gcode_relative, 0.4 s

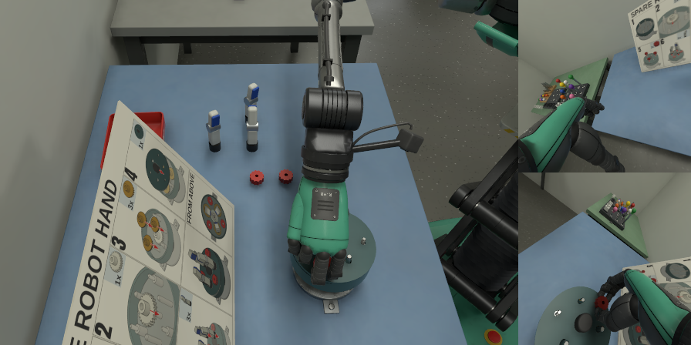R 570 -151 108, 0 0 -100, 73 69 0, 17, tips 16 32 124, 24 63 125, 5 63 125, -10 41 57, -22 41 52. L 542 178 242, 0 0 -100, -100 0 0, 96, tips 15 12 123, 21 -106 124, 4 -106 125, -12 -107 122, -28 -104 102. Base. Camera 849 8 686, -42 -46 -78, -75 66 2

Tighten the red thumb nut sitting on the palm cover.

T1 G91 G1 X-0.4 Y0.2 Z-1.0 A-0.2 B-0.1 C-39.6 S2.0
T1 M100 (ring) 0.1 0.9 -1.2
T1 M100 (little) -0.3 0.8 -1.3
